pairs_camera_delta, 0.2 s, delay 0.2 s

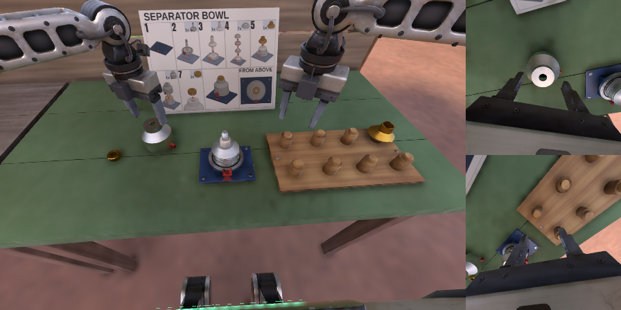R 151 -88 427, 0 62 79, 89 36 -28, 60. L -225 -105 491, 0 62 78, 93 28 -23, 76. Base. Head -3 52. Camera 424, 0 -62 -78

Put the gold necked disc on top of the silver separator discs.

R: position x=+95 y=-8 z=+20 rotation rx=-0.1 ry=+0.1 rz=-0.1 | L: position x=+0 y=+0 z=+0 | base forward=+0 left=+0 turn_left=+0.0 | head pan=+0.1 tilt=-0.1
